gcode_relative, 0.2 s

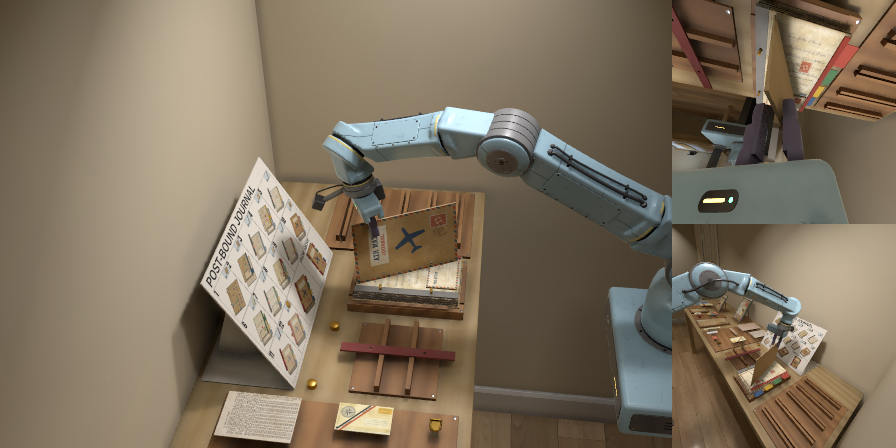R 676 -113 176, -22 5 -97, 41 -90 -14, 18. Base. Camera 455 1249 1240, 17 -78 -61, -98 -17 -5

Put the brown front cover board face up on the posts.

G91 G1 X-7.1 Y-4.1 Z0.0 A4.1 B-1.4 C-0.5 S18.0
